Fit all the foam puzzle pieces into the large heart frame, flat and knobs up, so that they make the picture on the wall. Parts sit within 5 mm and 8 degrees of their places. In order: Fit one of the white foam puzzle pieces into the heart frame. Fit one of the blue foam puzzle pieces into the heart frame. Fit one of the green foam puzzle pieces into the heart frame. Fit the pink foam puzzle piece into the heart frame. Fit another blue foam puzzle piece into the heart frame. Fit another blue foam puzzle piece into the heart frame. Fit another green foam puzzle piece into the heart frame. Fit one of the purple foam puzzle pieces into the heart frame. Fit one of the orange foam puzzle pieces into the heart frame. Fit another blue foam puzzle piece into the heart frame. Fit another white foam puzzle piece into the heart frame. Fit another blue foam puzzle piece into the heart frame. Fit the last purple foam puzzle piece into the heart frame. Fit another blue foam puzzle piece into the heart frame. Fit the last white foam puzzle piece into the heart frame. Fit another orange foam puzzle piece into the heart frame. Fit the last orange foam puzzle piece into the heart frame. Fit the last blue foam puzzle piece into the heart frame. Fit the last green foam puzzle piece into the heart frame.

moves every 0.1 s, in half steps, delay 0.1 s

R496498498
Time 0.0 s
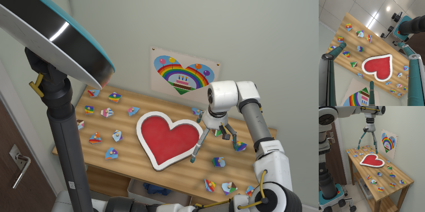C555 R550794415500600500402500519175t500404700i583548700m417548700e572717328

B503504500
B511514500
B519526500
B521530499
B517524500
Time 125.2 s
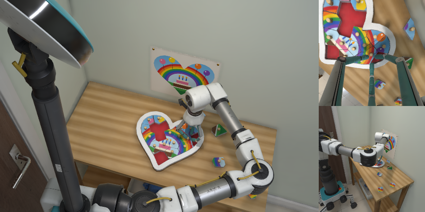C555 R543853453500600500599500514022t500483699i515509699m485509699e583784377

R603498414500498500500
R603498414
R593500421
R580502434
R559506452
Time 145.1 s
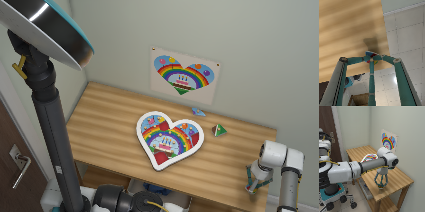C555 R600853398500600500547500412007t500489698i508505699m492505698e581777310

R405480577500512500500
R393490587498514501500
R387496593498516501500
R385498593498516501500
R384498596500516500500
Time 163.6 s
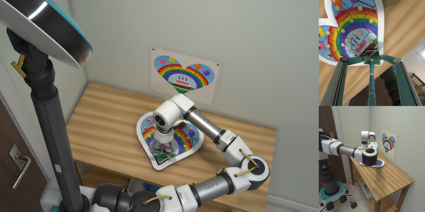C555 R509852434496600498492498400007t500489699i509505698m492505699e581787382

R496526501
R496522498
R498518497t500506498i492495497m508495497
R499512498t500502499i497498499m503498499
R499508498t500499500i501500500m499500500
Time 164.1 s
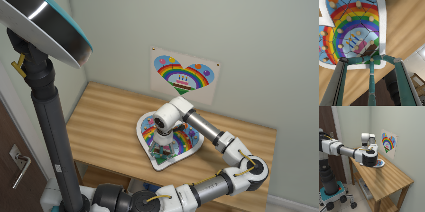C555 R508858434496600498490497401008t500489699i509505698m492505699e581789382

Rt500499500i501501500m499501500
Rt500498500i501501500m498501500
Rt500498500i502501500m498501500
Rt500497500i503501500m498501500
Ri502501500m497502500
R497494500t500498500i502501500m497502500
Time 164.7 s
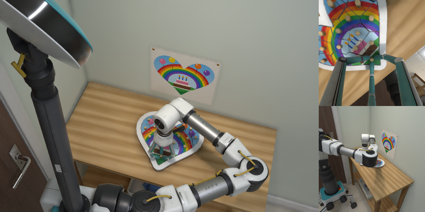C555 R509859434496600498490497401015t500485699i512507699m489507699e581790382

R497480500t500496500i504503500m495503500
R500462500i503502500
R509438496t500492500i507504500m493504500
R522418493502500499500t500488501i510506501m490506501
R543406487i509506501m491505501
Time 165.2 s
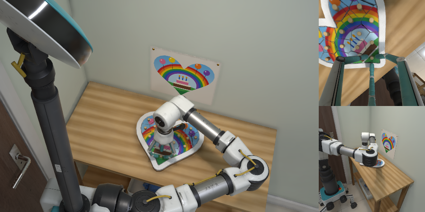C555 R509854434496600498490498401029t500479699i518510699m482511699e581788382

R562404483500500497500m495503500
R580410477502500496500t500498500e525464423
R588416471
R579418455502500496500i501500500m499500500
R560418440
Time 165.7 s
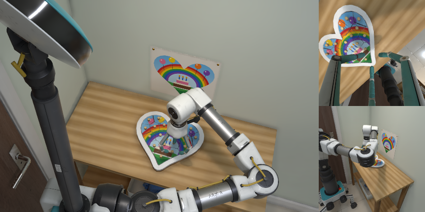C555 R524835431498600500490500400049t500468700i527516700m473515700e586780369

R531432426499500496500
R507450424
R496472445
hold
R497496492
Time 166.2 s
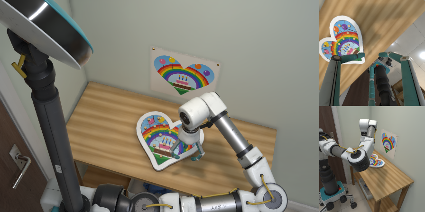C555 R531821417500600500490500400050t500468700i527516700m473515700e588778355

hold
hold
hold
hold
hold
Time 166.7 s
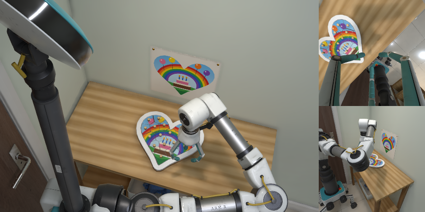C555 R531821416500600500490500400050t500468700i527516700m473515700e588778355

hold
hold
hold
hold
hold
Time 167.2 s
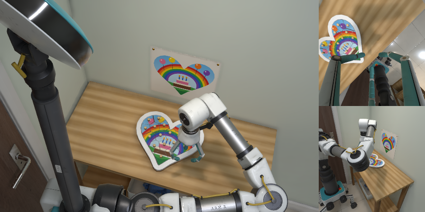C555 R531821416500600500490500400050t500468700i527516700m473515700e588778355

done
